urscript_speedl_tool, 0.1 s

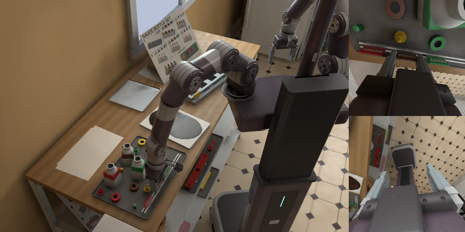R 516 903 1374, 0 100 0, 99 0 12, 94. L -61 1117 804, 0 100 0, 44 0 90, 51. Base. Camera 1165, 0 68 73, 100 0 0

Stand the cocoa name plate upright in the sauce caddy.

speedl(in_tool([0.000, 0.000, 0.000, 0.00, 0.00, 0.00]), a=5) # right
rq_move(0) # right
speedl(in_tool([0.002, 0.003, -0.079, 0.00, 0.00, 0.00]), a=5) # left
rq_move(144) # left
set_base([0.000, 0.000, 0.00])
